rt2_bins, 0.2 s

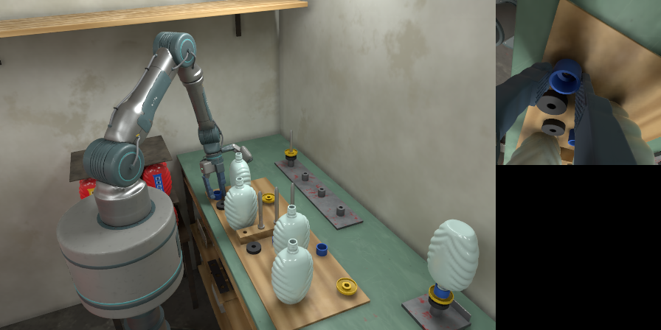R 397 230 27, 3 -27 -96, 99 16 -1, 34. Base. Camera 66 -1010 867, 30 82 -49, 93 -37 -5

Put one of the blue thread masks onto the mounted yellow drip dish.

0 128 127 146 128 128 130 185 128 128 128
